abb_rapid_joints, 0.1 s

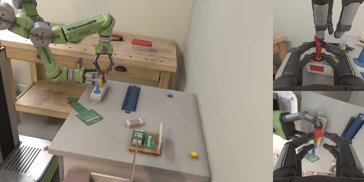R joints -26 30 20 60 117 144 133, 569 14 121, 2 -10 -99, 97 25 0, 31, tips 18 -24 147, 18 23 147, -18 21 146, -18 -21 146. L joints -42 -21 57 23 48 68 20, 560 32 68, 99 16 0, 16 -99 0, 12, tips 18 14 146, 18 -13 146, -18 -14 146, -18 14 146. Torso joints 844. Base. Camera 831 -1124 679, -5 87 -50, 99 13 11
T_ROB_R: MoveAbsJ [-26.3,30.0,19.9,59.7,117.0,143.5,133.1], vmax, fine, tool0;
T_ROB_R: g_MoveTo 30.6;
T_ROB_R: Set_thumb [18.2,-23.7,146.9];
T_ROB_R: Set_index [18.4,22.9,146.9];
T_ROB_R: Set_middle [-18.4,20.8,146.0];
T_ROB_R: Set_ring [-18.4,-20.6,146.0];
T_ROB_L: MoveAbsJ [-41.8,-21.1,56.7,23.0,48.1,67.6,19.8], vmax, fine, tool0;
T_ROB_L: g_MoveTo 11.6;
T_ROB_L: Set_thumb [18.4,14.2,145.7];
T_ROB_L: Set_index [18.4,-13.4,146.0];
T_ROB_L: Set_middle [-18.4,-13.7,146.1];
T_ROB_L: Set_ring [-18.4,13.7,146.2];
Set_torso [844.1];
Set_base [0.0,0.0,0.0];

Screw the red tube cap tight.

T_ROB_R: MoveAbsJ [-26.3,28.1,22.9,59.1,120.4,139.3,110.2], vmax, fine, tool0;
T_ROB_R: g_MoveTo 31.0;
T_ROB_R: Set_thumb [18.2,-24.0,146.9];
T_ROB_R: Set_index [18.4,23.7,146.9];
T_ROB_R: Set_middle [-18.4,22.9,146.7];
T_ROB_R: Set_ring [-18.4,-23.3,146.9];
T_ROB_L: g_MoveTo 0.0;
T_ROB_L: Set_thumb [18.4,4.3,141.7];
T_ROB_L: Set_index [18.4,0.7,140.0];
T_ROB_L: Set_middle [-18.4,1.3,139.8];
T_ROB_L: Set_ring [-18.4,-1.5,140.0];
